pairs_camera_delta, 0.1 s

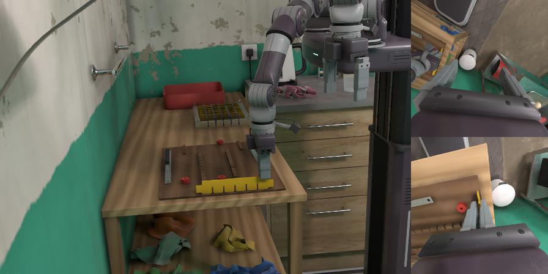R 165 102 1357, 6 95 30, 7 29 -95, 10. L 321 -106 1113, 6 95 31, 41 25 -88, 94. Base. Camera 571, -6 -95 -30

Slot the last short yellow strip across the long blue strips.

R: position x=+0 y=+2 z=+1 grip=+1 | L: position x=+0 y=+0 z=+0 | base forward=+0 left=+0 turn_left=+0.0
